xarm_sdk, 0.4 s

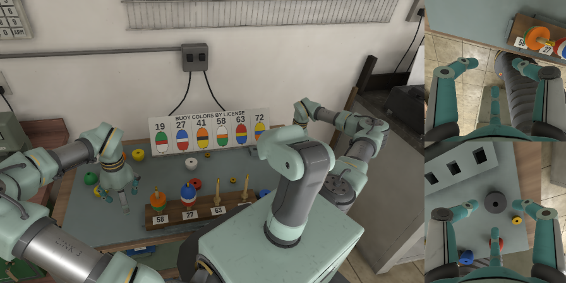R 399 -593 81, 0 0 -100, -96 -28 0, 68, tips 0 -42 147, 37 21 146, -37 21 146. L 452 175 229, 0 0 -100, 33 -94 0, 69, tips 0 42 146, 37 -21 146, -37 -21 146. Base. Camera -112 277 890, 61 -48 -63, -59 -80 3
right.set_servo_cartesian([398.6, -593.3, 80.7, 180.0, -0.2, -73.9])
right.set_gripper_position(409)
right.move_thumb(0.0, -42.2, 146.8)
right.move_index(36.7, 20.9, 146.1)
right.move_middle(-36.8, 20.7, 146.4)
left.set_servo_cartesian([451.9, 175.4, 228.5, -179.8, 0.1, 19.5])
left.set_gripper_position(410)
left.move_thumb(0.0, 42.1, 146.2)
left.move_index(36.7, -21.0, 146.5)
left.move_middle(-36.8, -21.4, 146.1)
base.move(0.0, 0.0, 0.0)

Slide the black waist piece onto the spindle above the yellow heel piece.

right.set_servo_cartesian([398.2, -592.3, 32.5, 179.9, -0.1, -73.9])
right.set_gripper_position(406)
right.move_index(35.8, 20.8, 146.0)
right.move_middle(-36.0, 20.5, 146.3)
left.set_gripper_position(408)
left.move_thumb(0.0, 41.8, 146.1)
left.move_index(36.4, -21.3, 146.4)
left.move_middle(-36.5, -21.2, 146.1)
base.move(0.0, -0.1, 0.0)
